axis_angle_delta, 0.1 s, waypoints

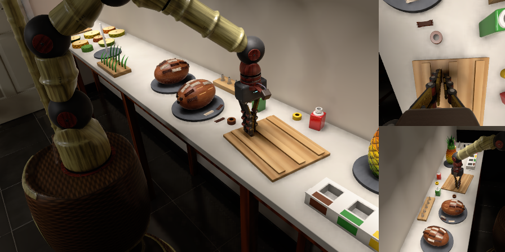R 562 -182 885, 1 0 -100, 100 0 1, 5. Base. Camera 40 -921 1510, 31 77 -55, 89 -44 -11

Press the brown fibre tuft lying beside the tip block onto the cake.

position: -0.1 0.0 0.5; rotation: -0.63 -0.40 -0.67 0.1; gripper: 1.2
base: 0.0 0.1 0.0
